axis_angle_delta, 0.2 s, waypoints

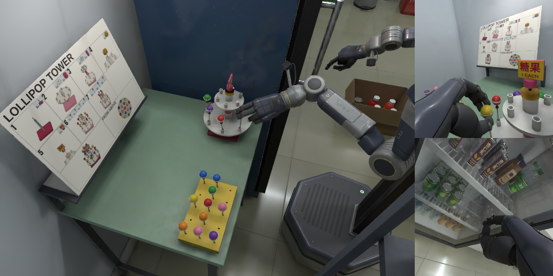R 261 -311 856, -2 -21 -98, 100 -7 0, 0, tips 33 78 95, 29 110 122, 6 40 64, -10 37 59, -22 38 55. L 517 212 947, 67 12 -73, -31 -85 -43, 17, tips 16 -33 123, 24 -65 125, 6 -63 124, -10 -43 56, -22 -42 51. Base. Camera 303 864 1652, 30 -55 -78, -89 -46 -1

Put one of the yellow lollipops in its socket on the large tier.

right position: 0.0 0.0 0.0; thumb: 0.0 0.0 0.0; index: -0.1 -0.1 0.0; middle: 0.0 0.0 0.0; ring: 0.0 0.0 0.0; little: 0.1 -0.1 0.1
left position: 0.1 0.2 -0.5; rotation: -0.91 0.23 -0.35 0.3; gripper: 0.2; thumb: 0.1 -1.2 -0.4; index: -0.1 0.8 -0.2; middle: 0.0 0.5 -0.1; ring: 0.0 0.0 0.0; little: 0.1 0.0 0.1
base: -0.1 0.0 0.0
